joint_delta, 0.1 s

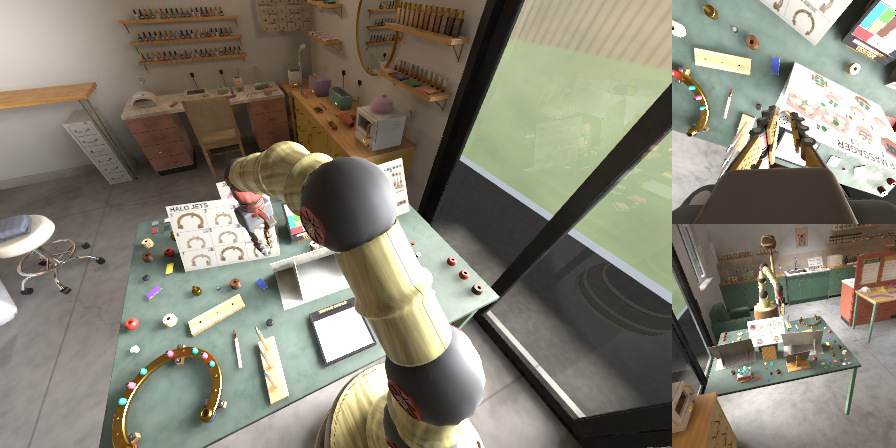R joints -16 12 24 82 -1 61 -9, 611 162 324, 1 -1 -100, 42 -91 1, 19. Torso joints 277. Base. Camera 52 161 950, 64 -29 -72, -41 -91 0

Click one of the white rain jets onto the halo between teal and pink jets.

R448504499496504498501481 B500500500
